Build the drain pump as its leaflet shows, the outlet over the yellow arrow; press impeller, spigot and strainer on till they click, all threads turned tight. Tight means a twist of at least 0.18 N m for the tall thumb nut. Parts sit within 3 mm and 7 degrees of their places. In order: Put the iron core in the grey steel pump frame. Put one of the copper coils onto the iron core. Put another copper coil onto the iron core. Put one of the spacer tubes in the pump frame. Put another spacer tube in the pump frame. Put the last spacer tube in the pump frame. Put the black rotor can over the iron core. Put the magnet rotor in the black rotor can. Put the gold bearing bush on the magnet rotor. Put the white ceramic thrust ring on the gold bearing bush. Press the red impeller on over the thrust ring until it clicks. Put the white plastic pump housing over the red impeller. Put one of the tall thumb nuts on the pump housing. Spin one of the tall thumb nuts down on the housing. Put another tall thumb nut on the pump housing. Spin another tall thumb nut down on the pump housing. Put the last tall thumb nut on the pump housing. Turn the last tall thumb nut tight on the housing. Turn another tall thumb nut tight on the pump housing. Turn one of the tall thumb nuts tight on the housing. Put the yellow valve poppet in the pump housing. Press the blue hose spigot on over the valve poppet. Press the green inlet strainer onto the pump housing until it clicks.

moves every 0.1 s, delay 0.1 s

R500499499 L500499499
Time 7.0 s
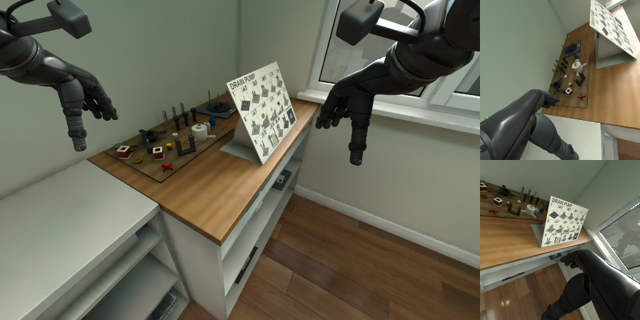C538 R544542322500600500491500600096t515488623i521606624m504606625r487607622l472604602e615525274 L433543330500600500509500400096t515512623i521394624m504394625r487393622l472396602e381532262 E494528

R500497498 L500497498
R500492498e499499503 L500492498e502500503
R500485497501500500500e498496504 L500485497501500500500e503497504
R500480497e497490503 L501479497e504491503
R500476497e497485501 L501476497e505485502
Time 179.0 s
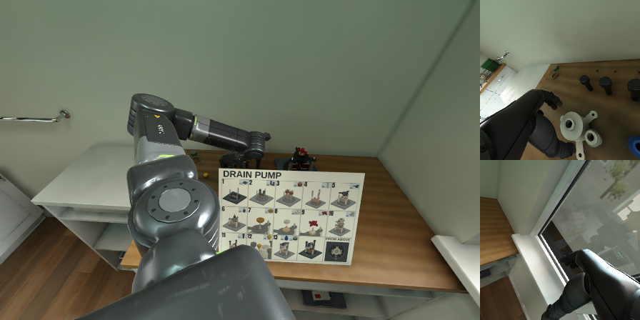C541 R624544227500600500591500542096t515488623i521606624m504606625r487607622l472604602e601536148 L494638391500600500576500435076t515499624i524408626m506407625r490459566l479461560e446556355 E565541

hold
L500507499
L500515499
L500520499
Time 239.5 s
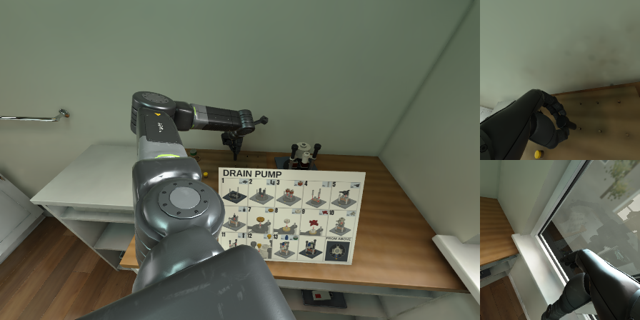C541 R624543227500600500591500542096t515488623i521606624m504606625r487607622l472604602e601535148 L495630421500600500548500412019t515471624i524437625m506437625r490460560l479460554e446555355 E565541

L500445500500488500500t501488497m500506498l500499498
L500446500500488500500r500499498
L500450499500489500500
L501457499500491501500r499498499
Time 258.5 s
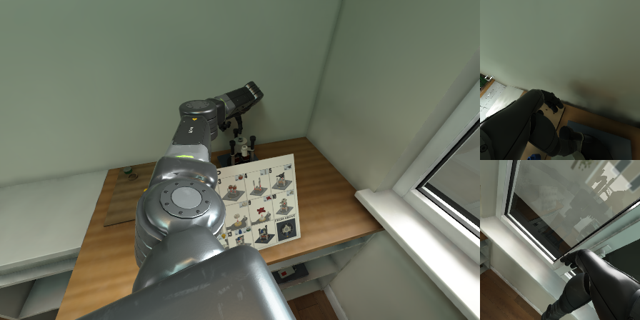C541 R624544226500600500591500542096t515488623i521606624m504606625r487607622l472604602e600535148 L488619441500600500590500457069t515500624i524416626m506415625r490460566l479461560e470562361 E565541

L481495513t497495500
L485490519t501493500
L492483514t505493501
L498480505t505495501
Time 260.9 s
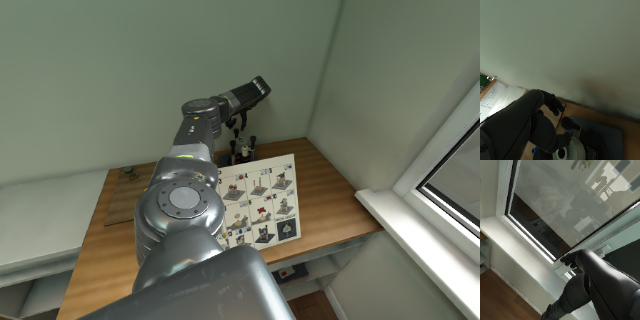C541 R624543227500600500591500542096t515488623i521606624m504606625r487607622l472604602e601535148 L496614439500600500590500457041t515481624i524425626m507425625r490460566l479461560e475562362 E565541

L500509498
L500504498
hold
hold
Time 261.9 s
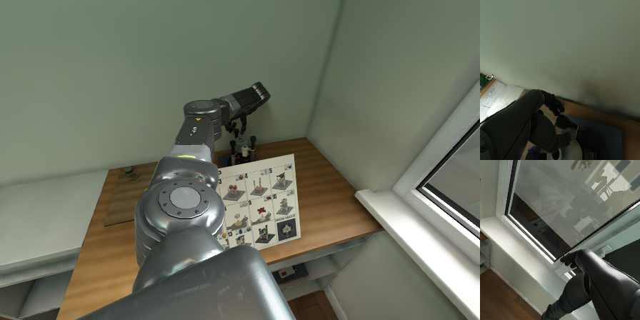C541 R624544227500600500591500542096t515488623i521606624m504606625r487607622l472604602e601535148 L496619439500600500590500457041t515481624i524425626m507425625r490460566l479461560e476563362 E565541

hold
Lt500497500i500503500m500502500
Lt500495500i500506500m500504500
Lt500495500m500504500
Lt500495500i500506500m500504500
Lt500496500i500506500m500504500
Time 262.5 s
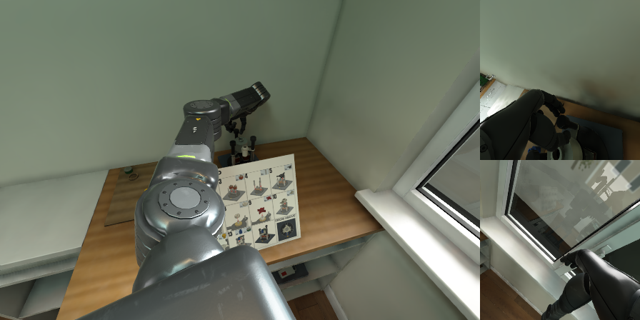C541 R624544227500600500591500542096t515488623i521606624m504606625r487607622l472604602e601535148 L496618439500600500590500457033t515477624i524430626m506429625r490460566l479461560e476562362 E565541

Lt500496500i500506500m500504500
Lt500496500i500506500m500504500
Lt500496500i500506500m500504500
Lt500501500i500501499m500504500
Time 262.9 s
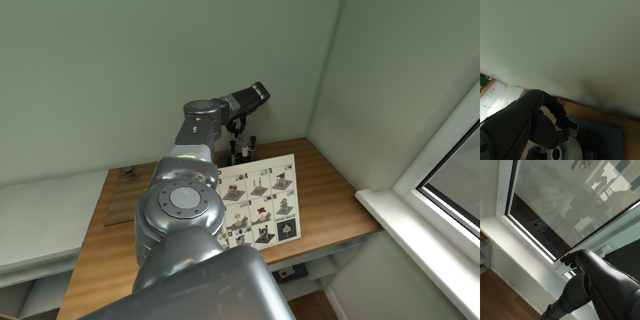C541 R624544227500600500591500542096t515488623i521606624m504606625r487607622l472604602e601535148 L496618439500600500590500457023t515473625i524436626m506434625r490460566l479461560e476563362 E565541

Lt500501500m500504500
Lm500505500
Lt500498500m500499500
Lt501487497i499506499m500504498r500500498l500500499
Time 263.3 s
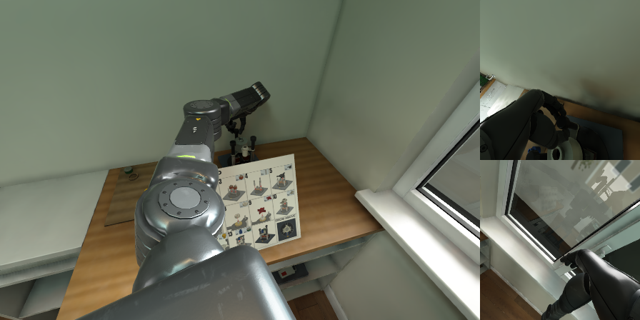C541 R624544227500600500591500542096t515488623i521606624m504606625r487607622l472604602e601535148 L496618439500600500590500457022t515473625i524436625m507437625r490460566l479461560e476562362 E565541

Lt502477493i498511497m499509496r500500497l500500497
L500498499500502500500t502475491i498513496m499511495
L499498499500512500500t502481494i498511497m499509496r500500497l501500497
L499498499500523500500t502481494m500509496r500500497l501499497
L499498498500529500500t502480493i498512496m500510496
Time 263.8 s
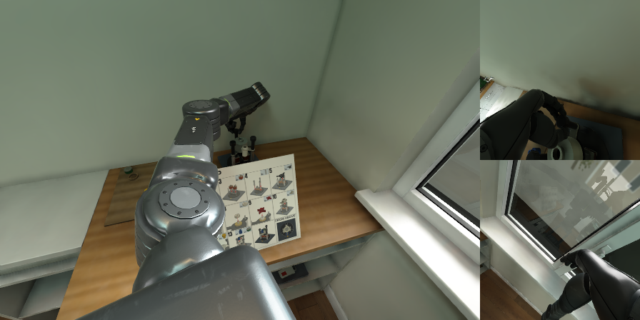C541 R624544227500600500591500542096t515488623i521606624m504606625r487607622l472604602e601535148 L496619439500600500588500452018t515470624i524437625m506438625r490460563l479461557e473562362 E565541

L499498498500530500500t502481494m500509497r500500497l500500498
L500498498500530500500l500500498
L500498498500531499500t502478493i498513496m500509496r500499497l500500498
L500498498500531499500t502475491i498514495m500511495l500499498
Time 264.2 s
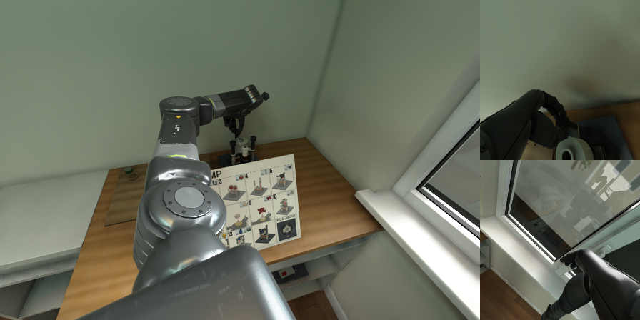C541 R624544227500600500591500542096t515488623i521606624m504606625r487607622l472604602e601535148 L496619439499600500558500418018t515471624i524437625m506439625r490460559l479460554e457558359 E565541

L500498498500531499500t502472489i497515494m500512494r500499498
L500498498500530500500i497516494l500499499
L500498498500530500500t502473490r500499499l500499499
L500497498500530500500
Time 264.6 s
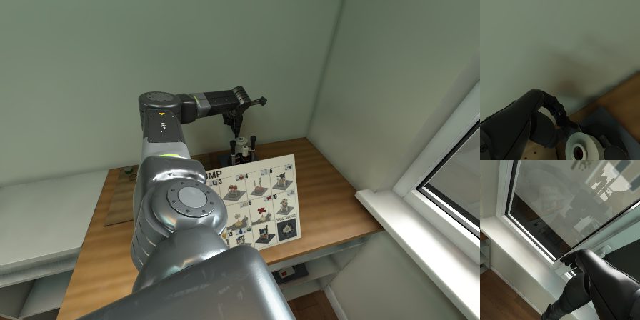C541 R624544227500600500591500542096t515488623i521606624m504606625r487607622l472604602e601535148 L496619439499600500519500402017t516470624i524437625m507439625r490459557l479459552e449554355 E565541

L500498498500531499500
L500498498500531499500t501474490r499499499
L500498498500531500500
L500498498500530500500
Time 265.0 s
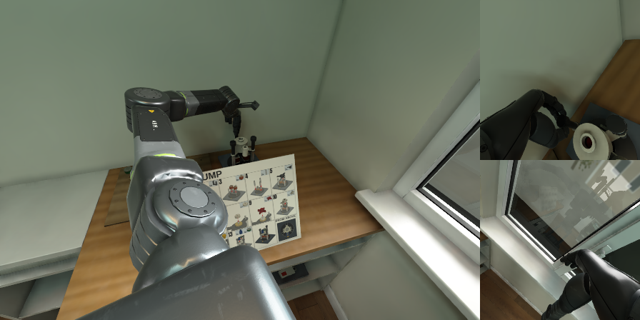C541 R624544226500600500591500542096t515488623i521606624m504606625r487607622l472604602e601535147 L496619439500600500482500402017t516470624i524437625m507438625r490458557l478459551e445552353 E565541

L500498498500530500500
L500498498499530500500
L499498498499530500500
L499498498500531500500
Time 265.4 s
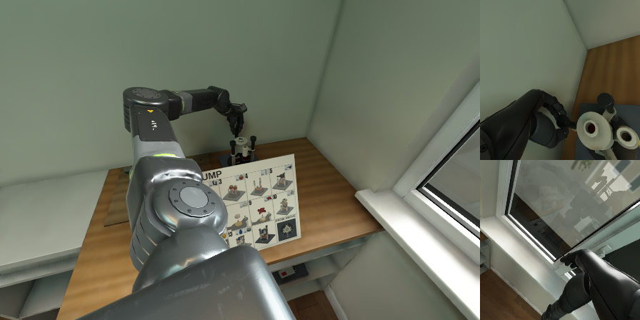C541 R624544226500600500591500542096t515488623i521606624m504606625r487607622l472604602e601535147 L496619439499600500440499420017t515470624i524437625m507438625r490458556l478459551e446553354 E565541

L500497497500529499500
L500497497500520499500
hold
hold
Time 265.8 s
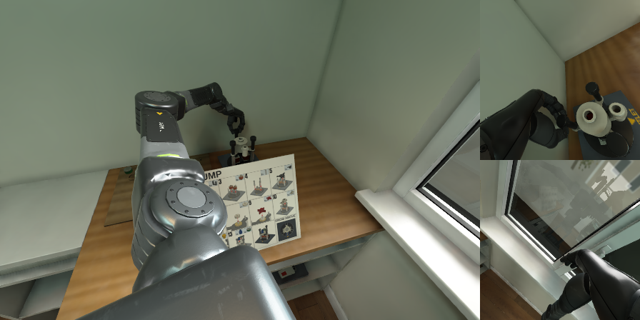C541 R624544226500600500591500542096t515488623i521606624m504606625r487607622l472604602e601535147 L496619439500600501418500443017t515470624i524437625m507438625r490458556l478459551e450555356 E565541

hold
L500498498500500500500
hold
hold
hold
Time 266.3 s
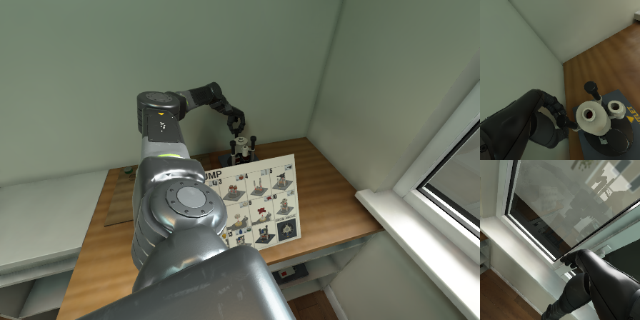C541 R624544226500600500591500542096t515488623i521606624m504606625r487607622l472604602e601535147 L496619440500600501417501444017t515470624i524437625m507438625r490458556l478459551e450555356 E565541

L500498499500500500500
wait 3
Lt503475491m499512495r500499499
L500498498t501488497i499508498m499506498
Lt499500500i500499500m501500500r500501500
Lt500501500m500499500r500501500
Lt500501500i500498500m500498500
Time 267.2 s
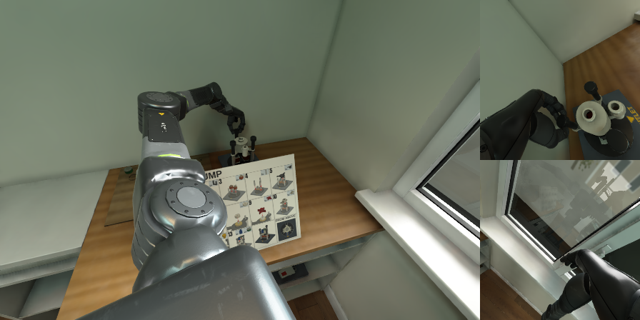C541 R624544227500600500591500542096t515488623i521606624m504606625r487607622l472604602e601535148 L496619440500600501417501444019t515471624i524436626m506438625r490457556l478459551e450555356 E565541

Lt500502500i500498500m500498500
Lt500503500i500497500m500497500
Lt500508500i499492500m500491500r500501504l501502502
Lt500508500i499492500m500490500l500502505
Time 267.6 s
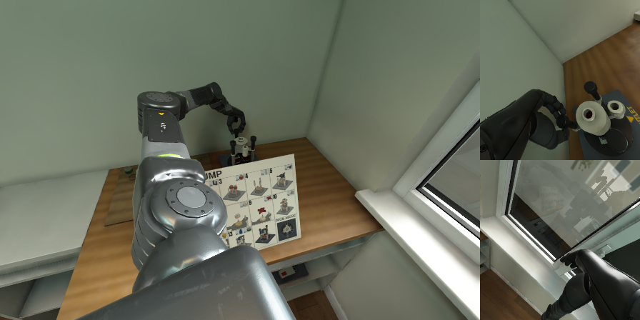C541 R624544227500600500591500542096t515488623i521606624m504606625r487607622l472604602e601535148 L496619440500600501417501444028t515475624i524431626m507432625r490459557l478459552e450555356 E565541

Lm500493500r500501507l500502505
hold
Lr500500504
Lr500500502l501500502
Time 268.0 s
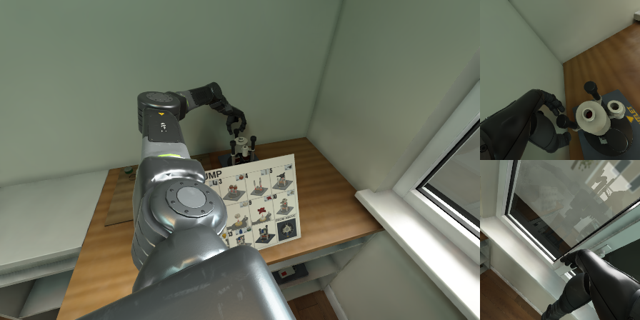C541 R624544227500600500591500542096t515488623i521606624m504606625r487607622l472604602e601535148 L496619440500600501417501444040t514481624i524425626m507425625r490460564l478461556e450555356 E565541

L500499499499491500500r500500502
L500498498499478500500
L499497497499469501500r500500501l500500502
L500497497500465500500
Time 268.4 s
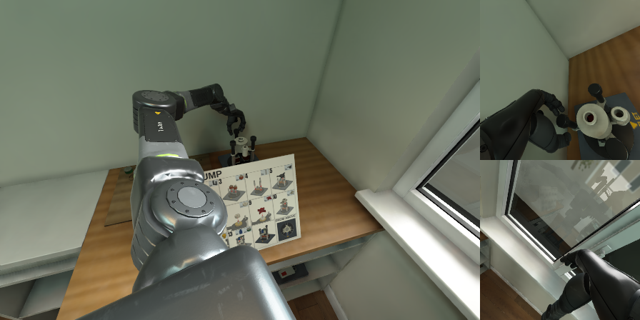C541 R624544227500600500591500542096t515488623i521606624m504606625r487607622l472604602e601535148 L496619439500600500429500430041t514481624i524425626m507425625r490460565l479461558e448554355 E565541

L501498498500465500500
L502499499500464500500
L501499499500462500500
L501499499501458500500
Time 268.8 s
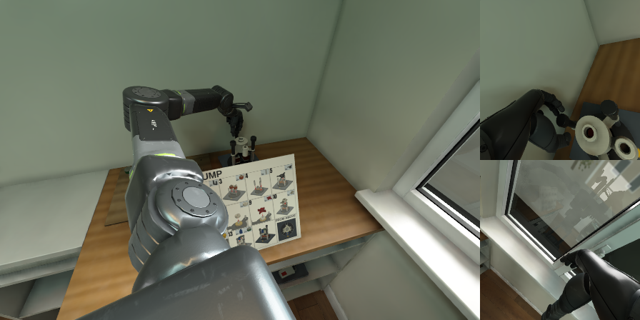C541 R624544227500600500591500542096t515488623i521606624m504606625r487607622l472604602e601535148 L496618439500600499470499405041t514481624i523425626m507425625r490460566l478461560e445551354 E565541

L501498500501455500500
L501498500501452500500
L500498500500449500500
L501499499500448501500
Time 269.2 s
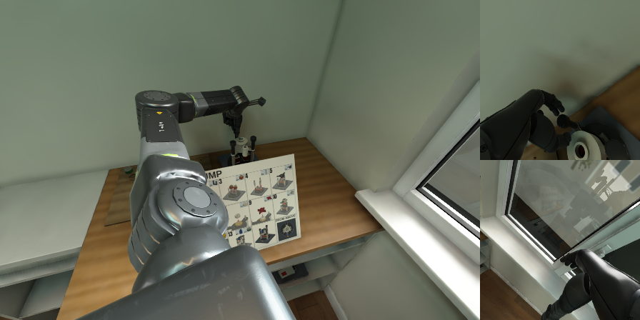C541 R624544227500600500591500542096t515488623i521606624m504606625r487607622l472604602e601535148 L496618440501600500539500408041t514481624i523425626m507425625r490460566l478461560e453556357 E565541

L501500499499448501500
L501500499499448501500e560517510
L500500498499459501500
L501497497500478501500
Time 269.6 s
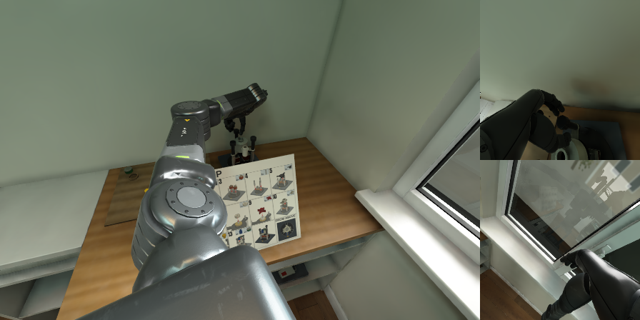C541 R624544227500600500591500542096t515488623i521606624m504606625r487607622l472604602e601535148 L496618440500600500584500446041t514481624i523425626m507425625r490460566l478461560e468563361 E565541

hold
L499498498500499500500
hold
hold
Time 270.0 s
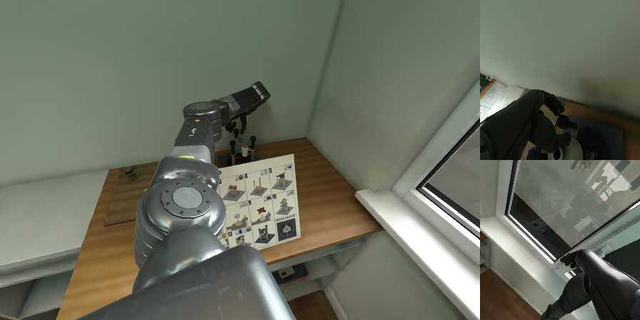C541 R624544227500600500591500542096t515488623i521606624m504606625r487607622l472604602e601535148 L496618439500600500590500457041t514481624i523425626m507425625r490460566l478461560e476564362 E565541

hold
hold
L500499498
L500499498
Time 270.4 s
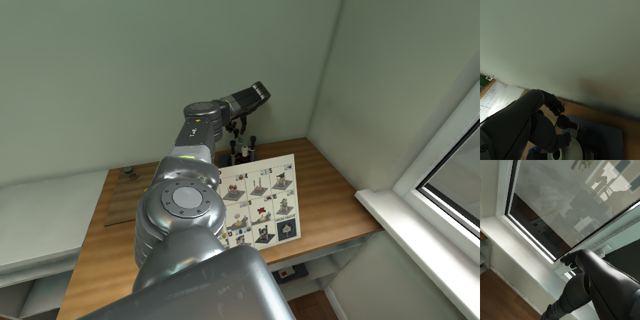C541 R624544227500600500591500542096t515488623i521606624m504606625r487607622l472604602e601535148 L496618439500600500590500457041t514481624i523425626m507425625r490460566l478461560e476564362 E565541

L500499498
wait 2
Lt501495500i500506500m500505500
hold
Lt500495500i500506500m500505500
Lt500495500i500506500m500505500
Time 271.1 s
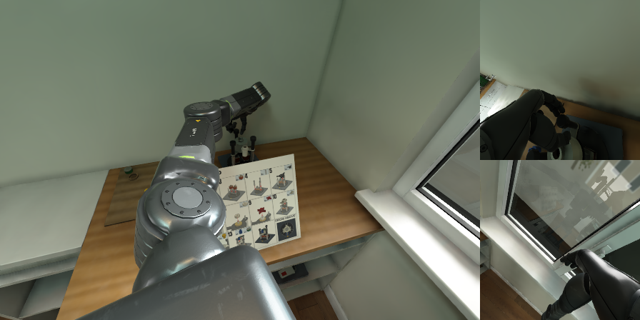C541 R624544227500600500591500542096t515488623i521606624m504606625r487607622l472604602e601535148 L496618439500600500590500457033t515478624i524430626m507429625r490460566l478461560e476564362 E565541

Lt500496500i500506500m500505500
Lt500496500i500507500m500505500
Lt500495500i500502500m500506500
Lt500495500i500501499m500505500
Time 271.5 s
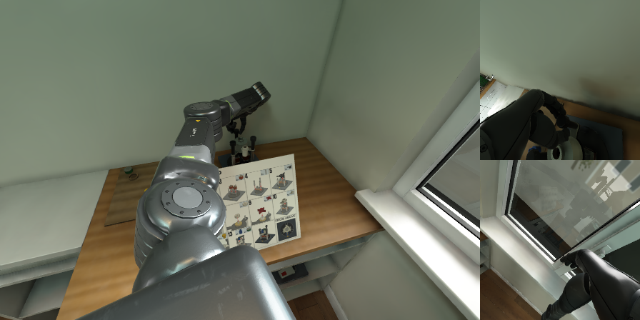C541 R624544227500600500591500542096t515488623i521606624m504606625r487607622l472604602e601535148 L496618439500600500590500457022t515473625i524436626m507436626r490460566l478461560e476564362 E565541

Lt500500499m500503500
Lt501489496i499510497m499505497r500500499l500500499
Lt502480493i498515496m499510495r500500497l501500497
Lt502478493i498515496m499511495
L500498499500506500500r500500497l501499497
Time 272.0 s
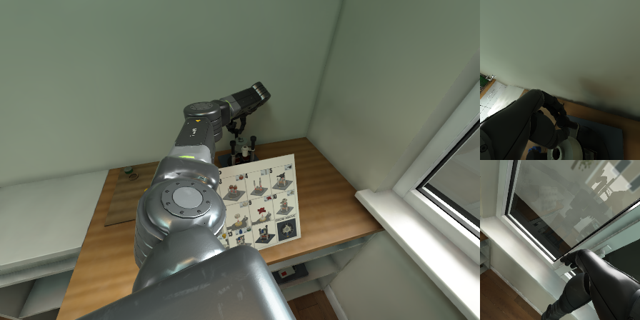C541 R624544227500600500591500542096t515488623i521606624m504606625r487607622l472604602e601535148 L496619439500600500590500457018t515470624i524437626m506438625r490460564l479461557e476564361 E565541

L500498499500517500500t502478493r500500497l501499497
L500498499500527499500
L500498498500531499500t503477492i497514495r500500497l500500498
L500498498500531500500t503476492m500510495l500500498
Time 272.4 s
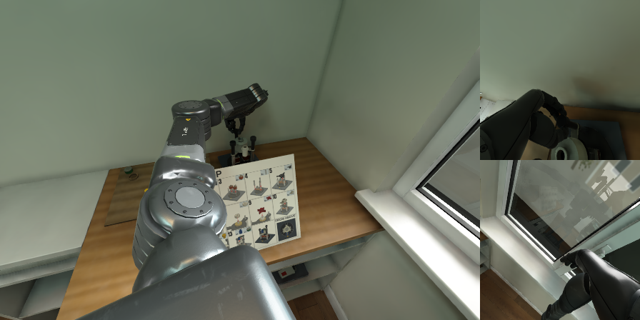C541 R624544227500600500591500542096t515488623i521606624m504606625r487607622l472604602e601535148 L496619439500600500573500432017t515470624i524437626m506438625r490460560l479460554e465561360 E565541

L500498498500530500500t503476491i497515495m500511495r500499497l500500498
L500498498500530500500t503473490i497517494m500512494l500499498
L500498498500531499500t503472489i497518494m500513494r500499498
L500498498500531499500t503471488i497518493r500499498
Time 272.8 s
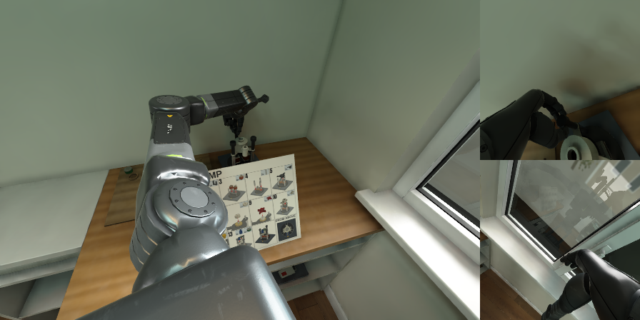C541 R624544227500600500591500542096t515488623i521606624m504606625r487607622l472604602e601535148 L496619439500600500539500408017t515470624i523437626m506438625r490459558l479460552e454557357 E565541

L500498498500531499500l500499499
L501498498500531500500r499499499
L501498498500530500500
L501498498500530500500
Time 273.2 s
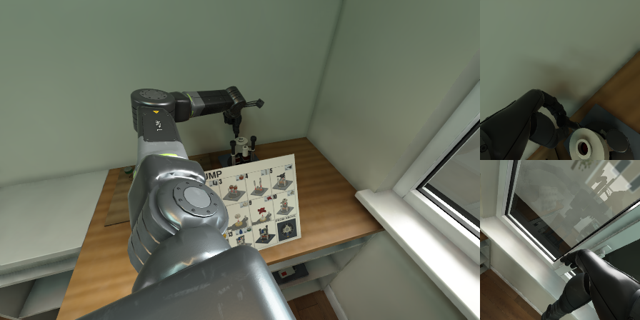C541 R624544226500600500591500542096t515488623i521606624m504606625r487607622l472604602e601535147 L496619439499600500498500400017t515469624i523436626m507438625r490458556l478459551e447552354 E565541

L501498498500531499500
L501498498500531499500
L500498498500530500500
L500498498500530500500
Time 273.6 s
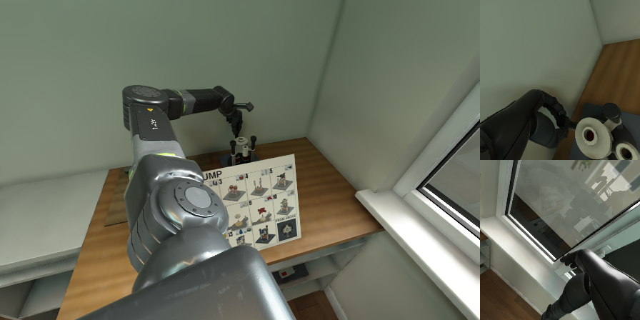C541 R624544226500600500591500542096t515488623i521606624m504606625r487607622l472604602e601535147 L496619439500600500458500409017t515469624i523436626m507438625r490458556l478459551e445551353 E565541

L500498498499530500500t503472489i498519493m499514493r500499499
L500498498499531500500
L500498498500531500500
L501498497500525499500
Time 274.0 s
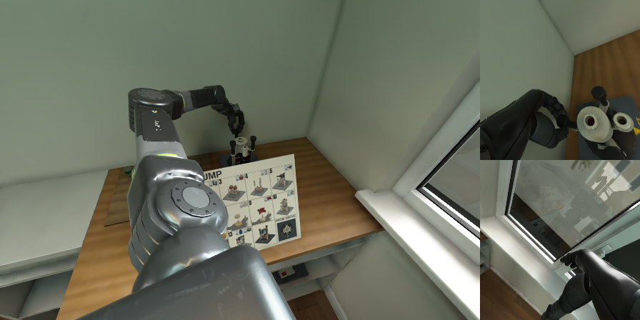C541 R624544226500600500591500542096t515488623i521606624m504606625r487607622l472604602e601535147 L496619439500600500425500434017t515469624i525437626m507438625r490457556l478458551e448554355 E565541

L501498497
L501498497499505500500
hold
hold
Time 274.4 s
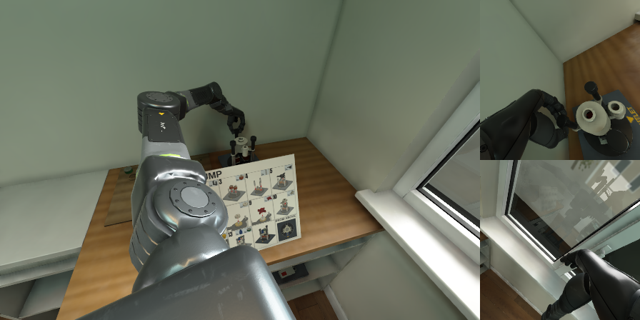C541 R624544226500600500591500542096t515488623i521606624m504606625r487607622l472604602e601535147 L496619439500600500417500444017t515469624i525437626m507438625r490457556l478458551e450555356 E565541

L500498498500500500500
hold
hold
hold
L500498499500500500500
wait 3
Lt504473489i496517494
Lt502486496i498508497m499507497
Lt499500500i501500500m500500501
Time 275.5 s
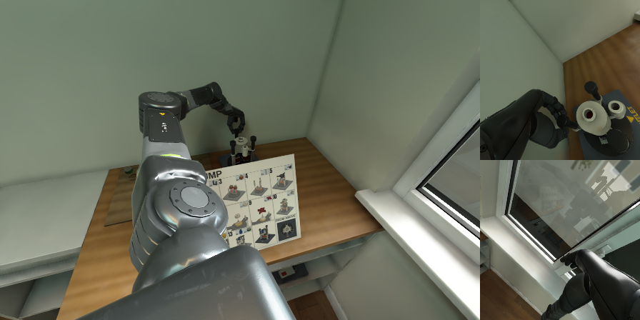C541 R624544227500600500591500542096t515488623i521606624m504606625r487607622l472604602e601535148 L496619440500600500417500444017t515470624i524437626m507438625r490457556l478458551e451555356 E565541

Lt500501500i501499500m500499500
Lt500501500i500499500m500498500
L500499498t500501500i499498500m500498499
Lt500503500i500497500m500497500
Lt500509500i499491500m500492500r500501502l500501501
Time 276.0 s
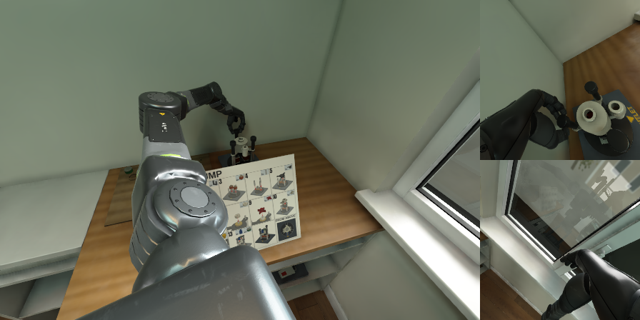C541 R624544227500600500591500542096t515488623i521606624m504606625r487607622l472604602e601535148 L496619440500600501417500444022t515472624i525434626m507435625r490457556l478458551e451555356 E565541

Li499491499m500491500r500502506l501502505
Li499494499r500501504l500501504
Lr500501507l500501503
Ll500500502
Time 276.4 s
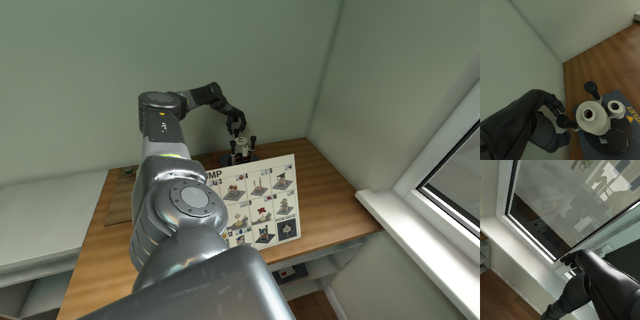C541 R624544227500600500591500542096t515488623i521606624m504606625r487607622l472604602e601535148 L496619440500600500417500444039t515480624i524426625m507427625r490459560l478460555e451555356 E565541

Lr500501505
L500498499499491500500r500500502l501500502
L500498498499478500500
L500498497500469500500l500500502
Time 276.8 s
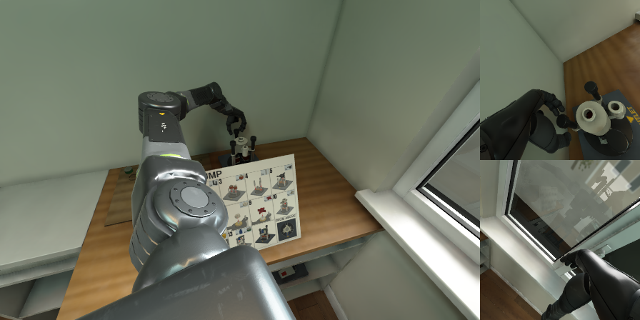C541 R624544227500600500591500542096t515488623i521606624m504606625r487607622l472604602e601535148 L496619440500600499422500438040t515481624i524425625m507426625r490460566l478460557e448554355 E565541

L501498496501466500500l500500502
L501498497500466500500
L502498499500466500500
L501499500500463500500
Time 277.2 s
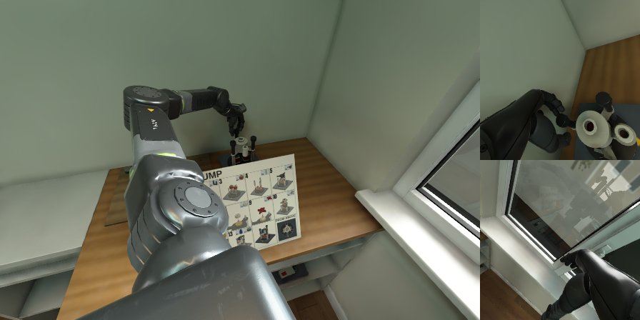C541 R624544227500600500591500542096t515488623i521606624m504606625r487607622l472604602e601535148 L496619439500600500452499412040t515481624i524425625m507426625r490460566l478460559e445551354 E565541

L501499500500459500500
L501498500501455500500
L501498499501451500500
L501498499501449500500
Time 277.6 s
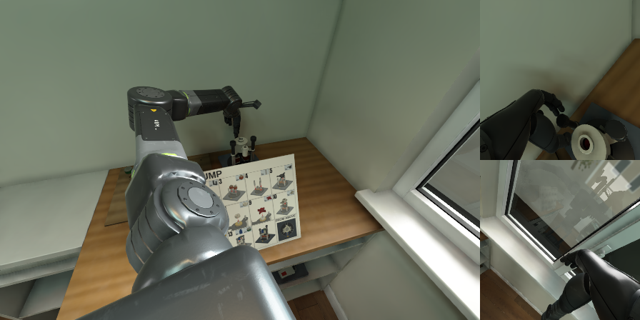C541 R624544227500600500591500542096t515488623i521606624m504606625r487607622l472604602e601535148 L496619439500600499504499400040t515481624i524425625m507426625r490460566l478460559e447552355 E565541

L501499499500448500500
L501499500499448501500
L501500499499448501500e560522511
L501500498499457501500
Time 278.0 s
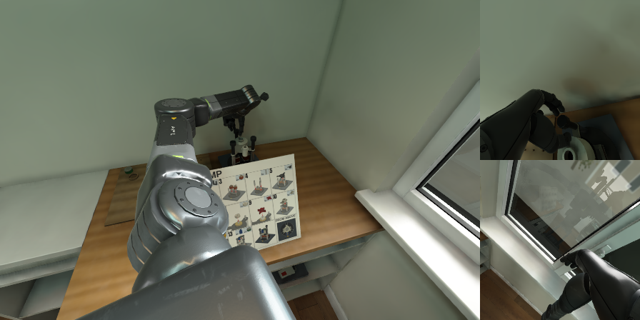C541 R624544227500600500591500542096t515488623i521606624m504606625r487607622l472604602e601535148 L496618440501600501567500426040t515481624i524425625m507426625r490460566l478460559e462562360 E565541

L501498497500476501500
hold
L498498498500499500500
hold
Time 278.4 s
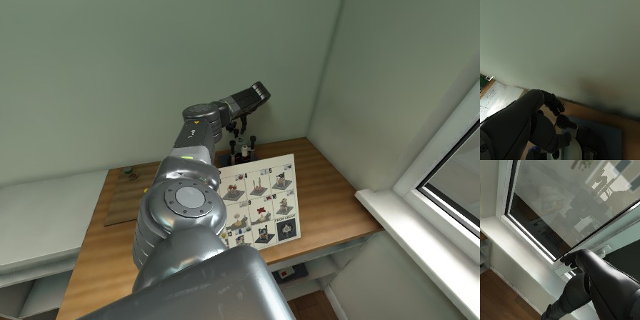C541 R624544227500600500591500542096t515488623i521606624m504606625r487607622l472604602e600535148 L496618439500600500590500457040t515481624i524425625m507426625r490460566l478460559e475565361 E565541

L500499499
Lt500498500i500501500m500502500
Lt500495500i500504500m500505500
hold
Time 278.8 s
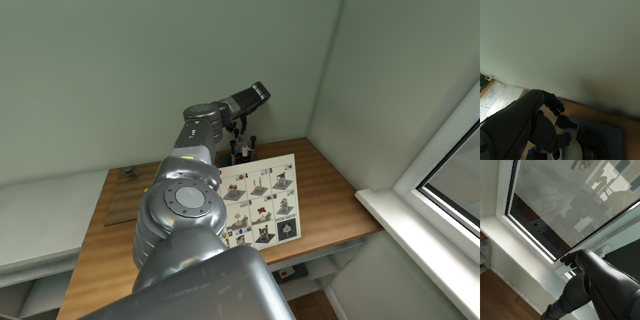C541 R624543227500600500591500542096t515488623i521606624m504606625r487607622l472604602e601535148 L496618439500600500590500457039t515480624i524426625m507427625r490460566l478460559e476565361 E565541

Lt500496500i500504500m500505500
Lt500496500i500504500m500505500
Lt500496500i500504500m500505500
Lt500496500i500504500m500505500
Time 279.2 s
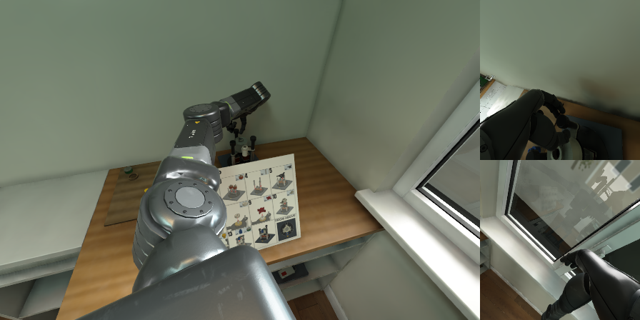C541 R624543227500600500591500542096t515488623i521606624m504606625r487607622l472604602e601535148 L496618439500600500590500457027t515475624i524431625m507433625r490460566l478460559e476565361 E565541

Lt500496500i500504500m500505500
Lt500496500i500504500m499500500
Lt499500500i500504500
Lt500499499i499500500m500502499
Lt501488496i499505498m500508497r500500499l501500499
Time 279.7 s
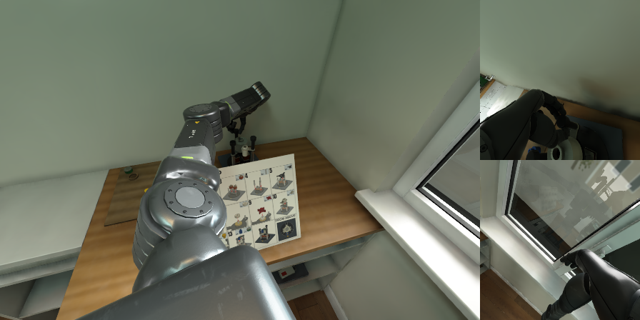C541 R624543227500600500591500542096t515488623i521606624m504606625r487607622l472604602e601535148 L496618439500600500590500457022t515472625i524435626m506436625r490460566l478460559e476565361 E565541

Lt502477492i498510496m500512495r500500497l501500497
Lt502476492i499511496m499512495
L500498498500501500500r500500497
L500498499500510500500r500500497l500500498
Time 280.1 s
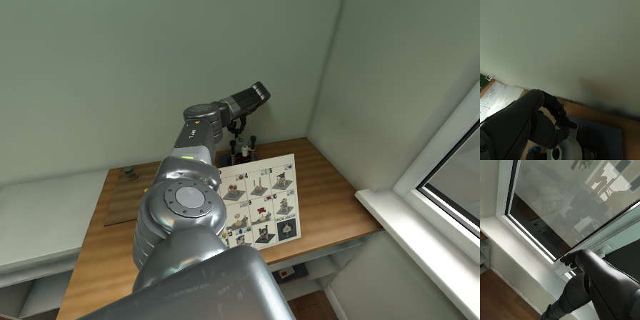C541 R624543227500600500591500542096t515488623i521606624m504606625r487607622l472604602e601535148 L496618439500600500590500456017t515469624i524436625m506438625r490460563l479460556e476565361 E565541

L499498499500521500500l500500498
L499498498500529500500i498511497m500512495r500500497l500499498
L499498498500531500500t502475491i498512497r500499497l501499498
L499498498500531500500i498512496l500499498
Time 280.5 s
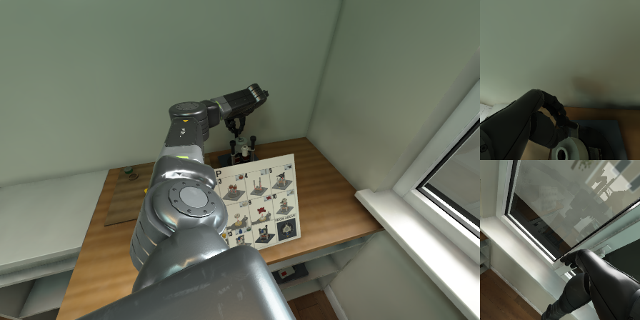C541 R624543227500600500591500542096t515488623i521606624m504606625r487607622l472604602e601535148 L496618439500600500570500429017t516469624i524436625m506438625r490460559l479460554e464562360 E565541

L500498499500530499500t501473489i497514495m500513494r500499497l500499498
L500498499500530499500t502470487i497515494m500515493
L500498499500531499500i497516494r500499498l500499498
L500498499500531500500
